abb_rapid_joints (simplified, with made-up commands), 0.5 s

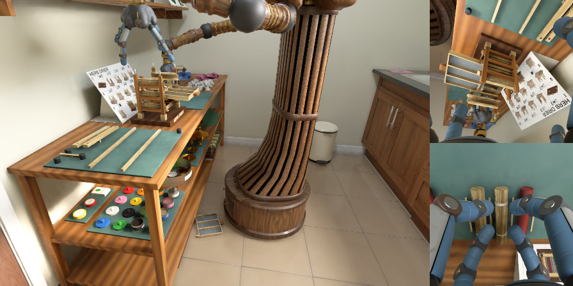R joints 47 81 -102 102 78 -80 24, 668 -219 870, 0 0 -100, 84 54 0, 38, tips 0 -29 179, 29 0 179, 0 29 179, -29 0 179. L joints 67 90 -71 96 103 -98 -91, 674 405 1182, 5 -25 -97, 56 81 -18, 180, tips 0 100 179, 146 0 157, 0 -99 179, -145 0 158. Torso joints 334. Base. Camera 427 1475 1302, -3 -90 -44, -100 4 0
T_ROB_R: MoveAbsJ [47.4,80.9,-102.1,102.3,78.4,-80.1,23.8], v10, fine, tool0;
T_ROB_R: g_MoveTo 38.4;
T_ROB_R: Set_thumb [0.0,-28.9,178.7];
T_ROB_R: Set_index [29.0,0.1,179.0];
T_ROB_R: Set_middle [0.1,29.1,178.7];
T_ROB_R: Set_ring [-28.6,-0.4,179.0];
T_ROB_L: MoveAbsJ [66.5,89.8,-71.2,96.5,103.0,-98.2,-91.3], v10, fine, tool0;
T_ROB_L: g_MoveTo 179.6;
T_ROB_L: Set_thumb [0.0,99.9,179.0];
T_ROB_L: Set_index [146.2,-0.2,157.2];
T_ROB_L: Set_middle [0.1,-99.3,178.8];
T_ROB_L: Set_ring [-145.5,0.0,157.6];
Set_torso [334.3];
Set_base [0.0,0.0,0.0];

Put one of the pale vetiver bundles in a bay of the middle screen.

T_ROB_R: MoveAbsJ [47.0,78.5,-103.8,100.2,75.9,-78.6,22.5], v80, fine, tool0;
T_ROB_R: g_MoveTo 40.3;
T_ROB_R: Set_thumb [0.0,-29.9,178.7];
T_ROB_R: Set_index [30.0,0.1,179.0];
T_ROB_R: Set_middle [0.2,30.1,178.7];
T_ROB_R: Set_ring [-30.6,-0.4,179.0];
T_ROB_L: MoveAbsJ [66.5,89.8,-71.2,96.4,103.0,-98.2,-91.3], v10, fine, tool0;
T_ROB_L: g_MoveTo 179.8;
T_ROB_L: Set_thumb [0.0,99.8,179.0];
T_ROB_L: Set_index [146.1,-0.2,157.3];
T_ROB_L: Set_middle [0.1,-99.7,178.8];
T_ROB_L: Set_ring [-145.5,0.0,157.5];
